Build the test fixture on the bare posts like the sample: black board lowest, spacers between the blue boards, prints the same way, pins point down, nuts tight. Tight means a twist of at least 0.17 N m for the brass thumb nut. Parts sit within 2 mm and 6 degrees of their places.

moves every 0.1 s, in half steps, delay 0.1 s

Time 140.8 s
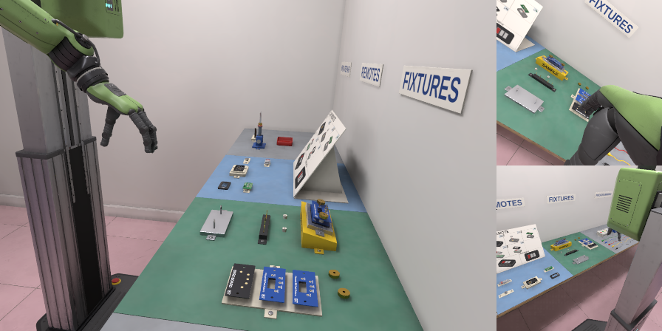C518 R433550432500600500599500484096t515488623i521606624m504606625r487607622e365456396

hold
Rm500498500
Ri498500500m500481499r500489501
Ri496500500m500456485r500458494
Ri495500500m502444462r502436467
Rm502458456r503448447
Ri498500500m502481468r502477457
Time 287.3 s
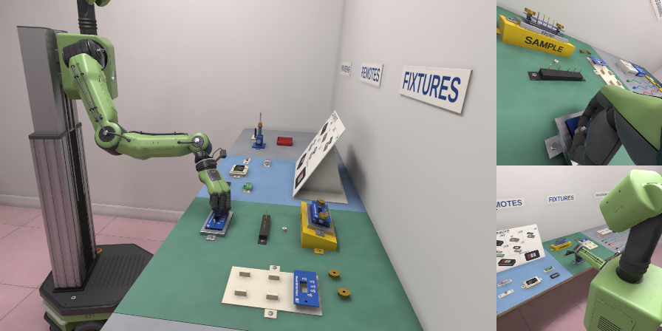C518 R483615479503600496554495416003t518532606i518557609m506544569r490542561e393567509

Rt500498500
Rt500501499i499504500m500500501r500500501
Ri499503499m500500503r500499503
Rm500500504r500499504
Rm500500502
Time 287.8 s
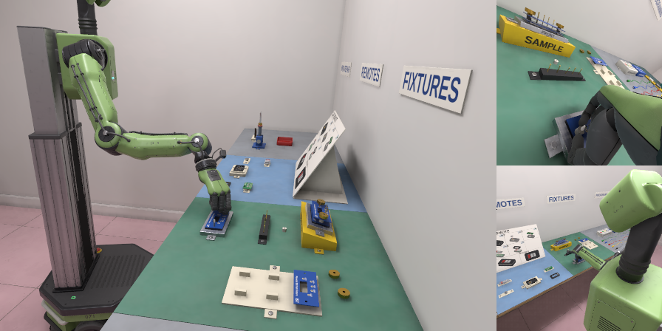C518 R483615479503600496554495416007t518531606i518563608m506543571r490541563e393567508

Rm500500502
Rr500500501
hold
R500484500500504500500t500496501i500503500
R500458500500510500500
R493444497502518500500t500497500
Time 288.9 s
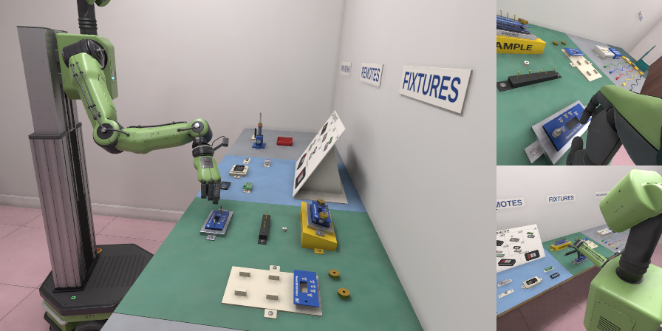C518 R476605477501600499527499404013t518527606i518567608m506543574r490540566e394565506

R461492489502536502500
R464492490500532502500
R472494493500526500500
R479496496500520500500
R485498497500512500500
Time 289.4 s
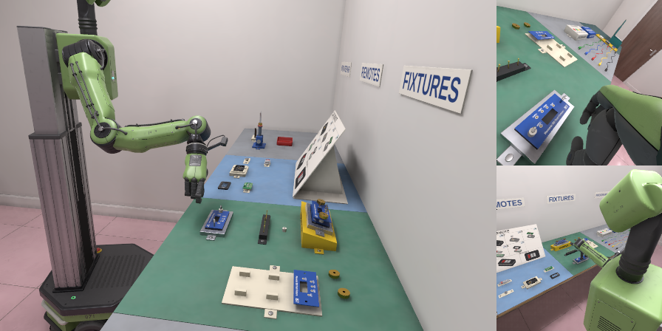C518 R467603475501600500500500400013t518527606i518567608m506543574r490540566e393564504

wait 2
R500498500500500500500
hold
B500500498
B502500492
B504500482
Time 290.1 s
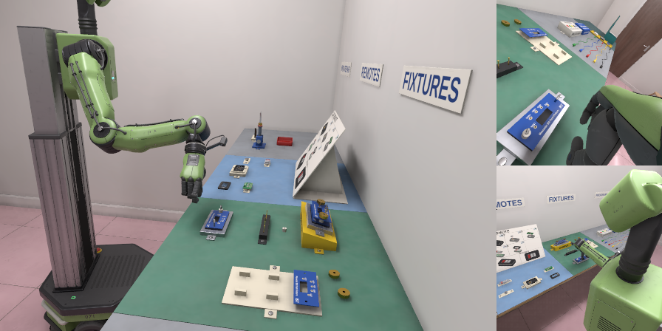C518 R465603474501600500495500400013t518527606i518567608m506543574r490540566e392564503

B506500471
R500502498 B507500461
B509500452
R498500498 B511499444
B513499437
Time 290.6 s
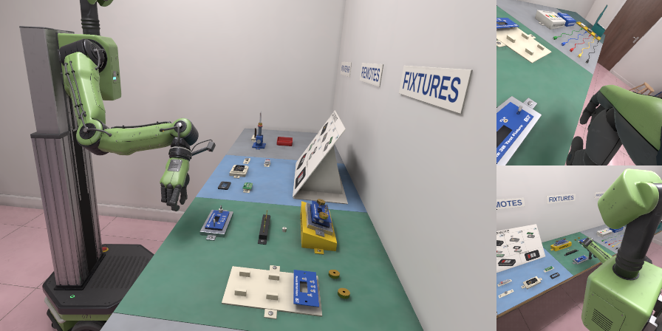C518 R451603456500600499481499402013t518527606i518567608m506543574r490540566e382564495

B514499431
R500500500500502500500 B515499426
R498500498 B516499420
B517499416
B518499414
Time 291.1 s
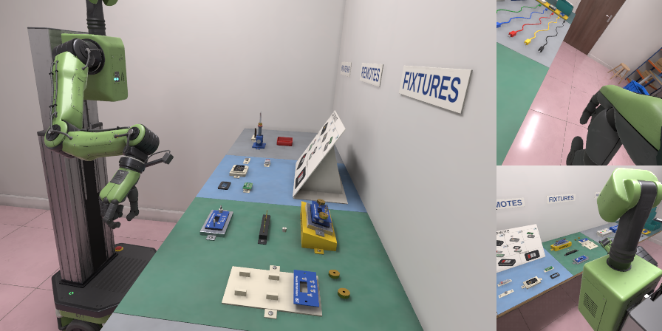C518 R422603431500600499458499409013t518527606i518567608m506543574r490540566e367564487

B518499413
B518499413
B517499414
B516499416
B516499419
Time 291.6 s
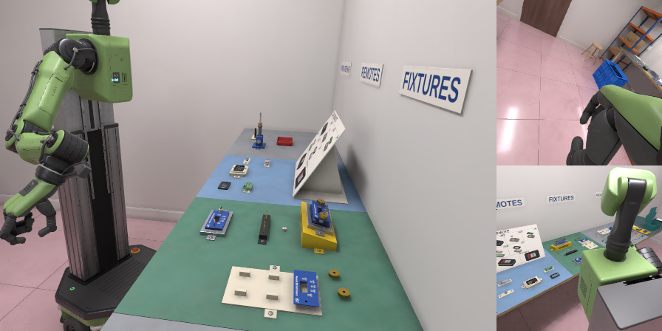C518 R374603410500600499430499428013t518527606i518567608m506543574r490540566e338564481

B515499424
B514499431
B513499438
R500498502 B511499445
B509499454
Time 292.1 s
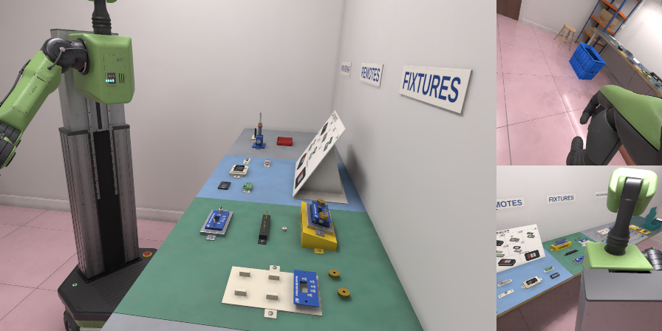C518 R336603406500600499415500447013t518527606i518567608m506543574r490540566e318564483

B507499463
R500498502500498500500 B506499473
B504500482
R504500499
B501500502
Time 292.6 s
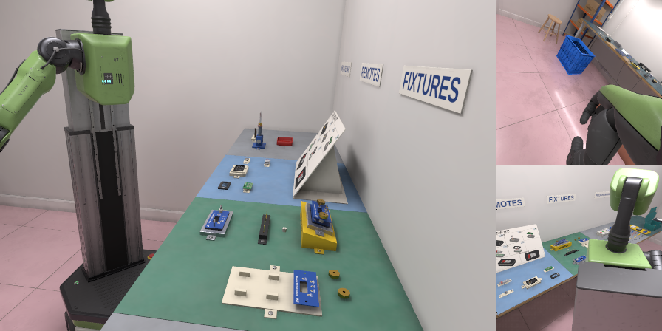C518 R322603406500600500411500454013t518527606i518567608m506543574r490540566e311564485

B502500512
B504500522
R502500500 B506500533
B508500541
B509500549
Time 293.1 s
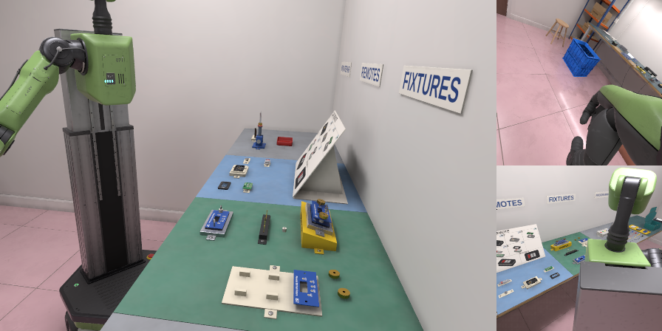C518 R339603402500600499415500447013t518527606i518567608m506543574r490540566e321564479

R502498502 B510500557
B512500564
B513500571
R504500499 B514501576
B515501581
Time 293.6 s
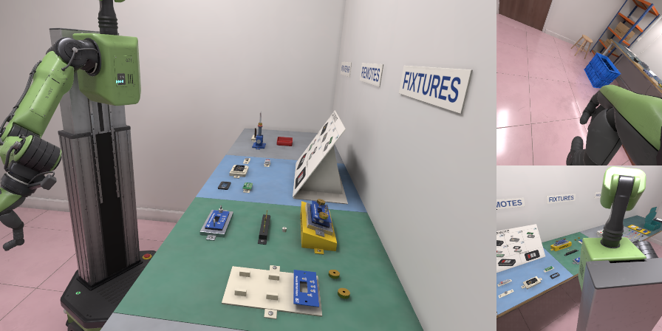C518 R385603398500600500430500429013t518527606i518567608m506543574r490540566e349564469

R502500502500500500500 B516501584
B516501586
B516501588
B516501588
B516501588
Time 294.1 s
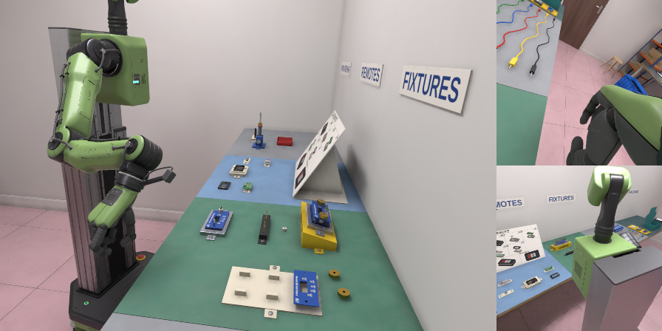C518 R438603407500600500451500413013t518527606i518567608m506543574r490540566e381564466

B515501586
B515501582
B514501578
B514501573
B512501566
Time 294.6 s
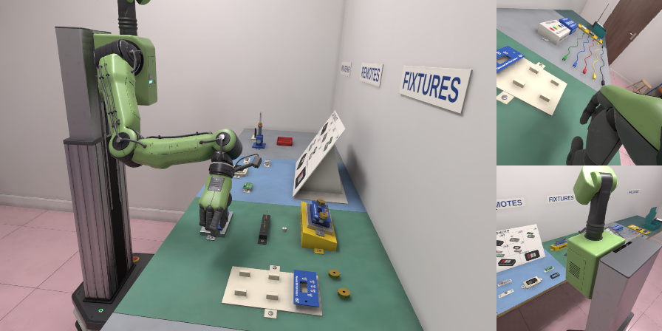C518 R495603435500600500481500402013t518527606i518567608m506543574r490540566e426564474

R500498500 B511501559
B509501551
R498498498 B508501542
B506500532
B505500523
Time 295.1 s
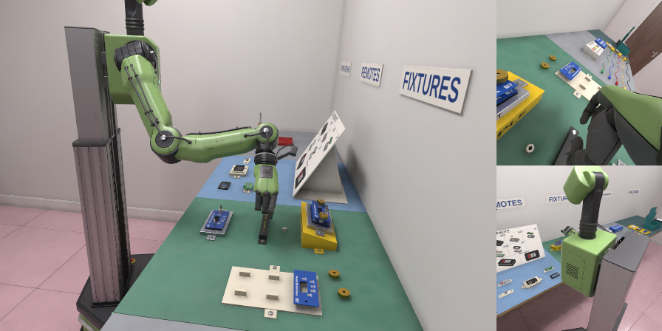C518 R521603457500600500498500400013t518527606i518567608m506543574r490540566e447564484

B503500514
R498500498500500500500
hold
hold
hold
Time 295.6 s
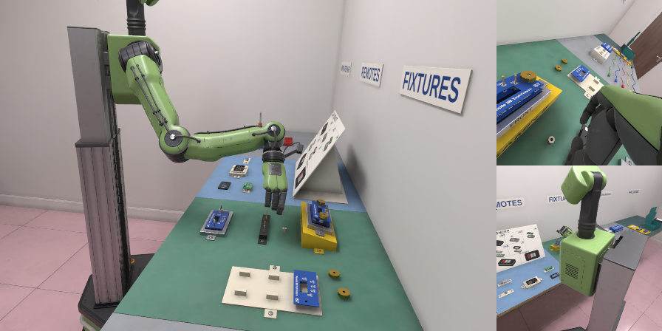C518 R524603460500600500501500400013t518527606i518567608m506543574r490540566e450564486

hold
R507514503500490500500
R513530504500480502500
R519544505500472502500
R521550504500468500500
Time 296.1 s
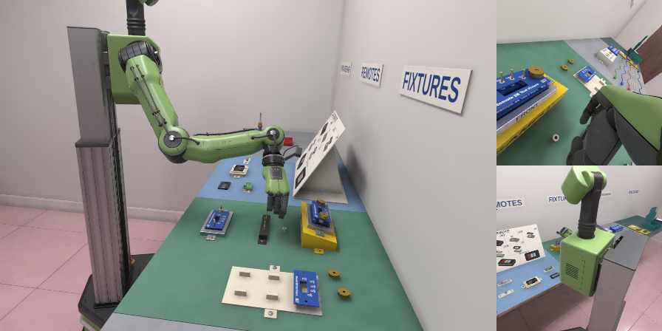C518 R526608461499600500512500401013t518527606i518567608m506543574r490540566e449565487

R519550505500470500500
R517544505500474500500
R511538504500480498500
R505534503500486498500
R500520500500492500500
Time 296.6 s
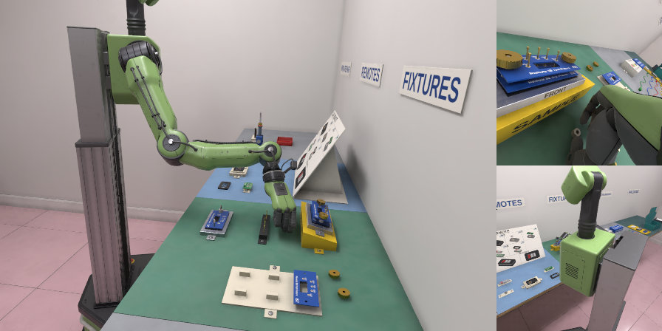C518 R530619462500600500533500405013t518527606i518567608m506543574r490540566e447568489

hold
R500500500
hold
Rt500504500i500496500
Rt500505500i500495500
Ri500495500
Ri501495500
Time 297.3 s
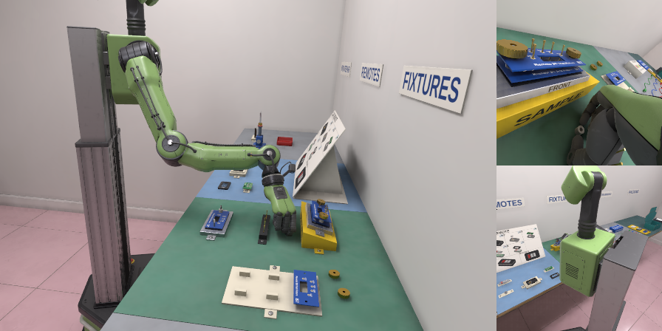C518 R530620461500600500534500406009t518530606i518564608m506543574r490540566e446568489

Ri501495500
Rt500501500i501495500
Rt500503500i500495500
Rt500504500i500495500
Rt500499500i500499500
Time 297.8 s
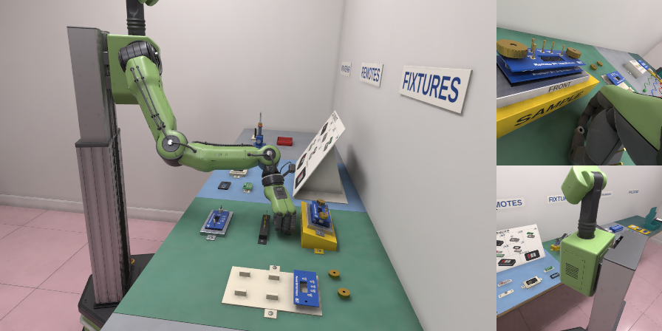C518 R530620462500600500534500406002t518533606i518557608m506543574r490540566e446568489

Rt500500499i500498498m500500499r500500499
Rm500500497r500500497
Rt500503499i500497499
Rm500500497r500500497
hold
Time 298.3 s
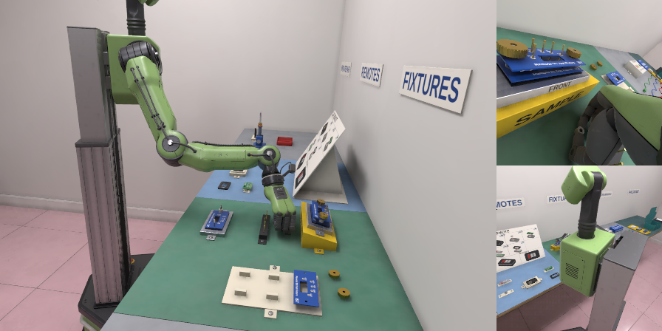C518 R530620462499600500534500406001t517533606i519556608m506543572r490541563e446568489

hold
R502472500500506500500m500500499
R502444500498514502500
R502414502498520502500
R501402504500524502500
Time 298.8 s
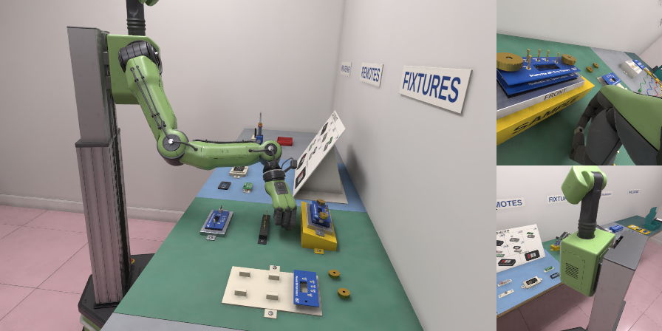C518 R530613461499600500528500404001t517534606i518556609m507543569r490541562e449566488

R507396507500522500500
R515402514502514500500
R530424529506494501500
R544446545506478501500
R552466554506468501500
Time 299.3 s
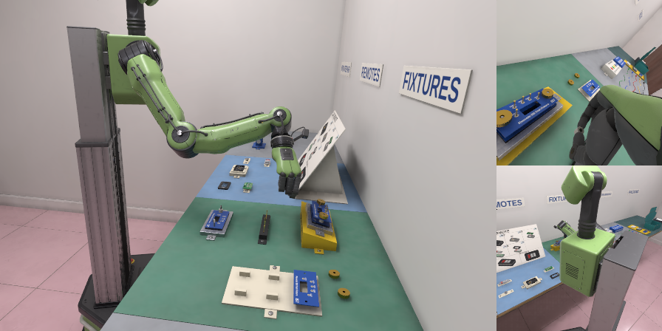C518 R534590466498600503521503402001t517534606i518556609m507543569r490541562e458560489

R552474554506464501500
R552478552504464501500
R552478554504464501500
R552478554502464500500
R552476554502464498500
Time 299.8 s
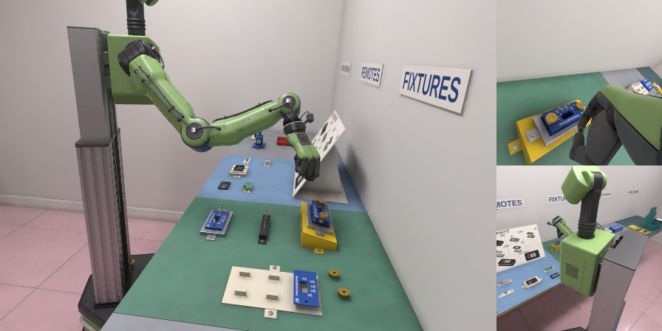C518 R547583480496600506550507413001t517534606i518556609m507543569r490541562e467557498

R550476554500464498500
R550476554499464496500
R550478552497464496500
R550478552497464496500
R545480549495468495500
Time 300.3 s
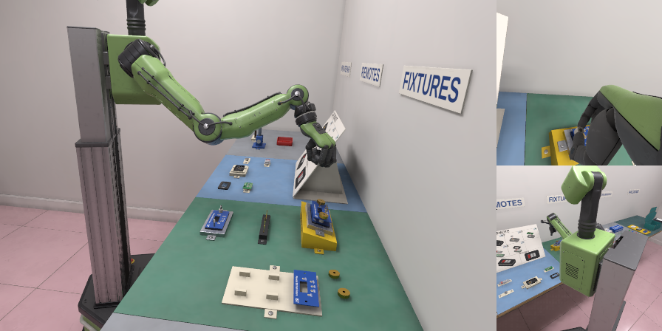C518 R560577493497600504575505434001t517534606i518556609m507543569r490541562e474554507

R538482542495472495500
R530486531497480494500
R522488522497486496500
R511496514500492498500
hold
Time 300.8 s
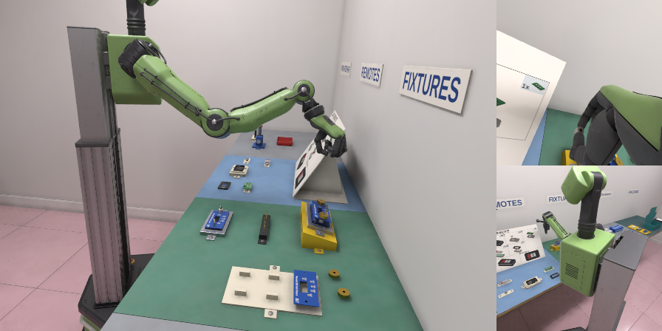C518 R568573501500600500586500450001t517534606i518556609m507543569r490541562e478552511

hold
hold
B499500502
B498500505
B497500509
B498500508
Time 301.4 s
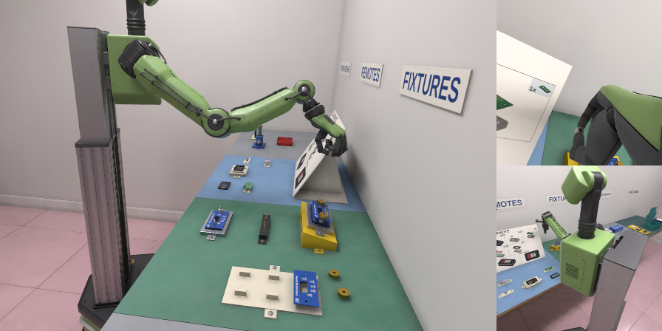C518 R568573503500600501587500451001t517534606i518556609m507543569r490541562e478552512

hold
hold
B500500500
B499500501
B499500502
